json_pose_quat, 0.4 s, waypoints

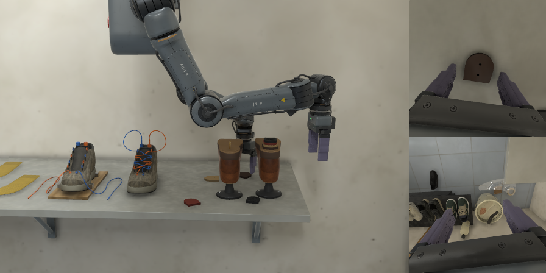R 541 -183 254, 0 0 -100, 0 100 0, 94. L 405 415 33, 0 0 -100, 74 -67 0, 80. Base. Camera 54 -1762 672, 8 97 -22, 100 -8 0
{"right": {"position": [0.541, -0.183, 0.254], "rotation": [0.000, 0.000, -1.000, 0.000], "gripper": 0.094}, "left": {"position": [0.405, 0.415, 0.033], "rotation": [0.002, 0.914, 0.407, 0.001], "gripper": 0.080}, "base": [0.000, 0.000, 0.000]}

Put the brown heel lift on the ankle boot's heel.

{"left": {"position": [0.408, 0.415, 0.016], "rotation": [0.002, 0.914, 0.406, 0.001], "gripper": 0.068}}
